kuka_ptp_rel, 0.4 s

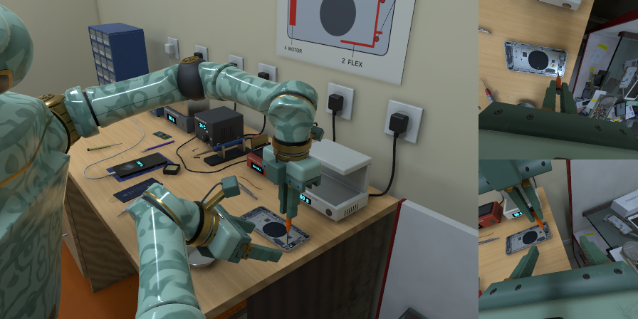R joints 100 20 -89 123 56 -95 -72, 555 43 83, 73 38 -56, 46 -89 1, 80. L joints 121 24 -97 80 -115 110 54, 615 120 95, 0 0 -100, 57 -83 0, 10. Torso joints 143. Base. Camera 520 -506 529, 0 89 -46, 100 -1 -2

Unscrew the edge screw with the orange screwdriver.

L: PTP_REL {A1 2.49, A2 -0.12, A3 -3.87, A4 0.08, A5 4.58, A6 -3.39, A7 -45.15}
L: GRIP(0.0)
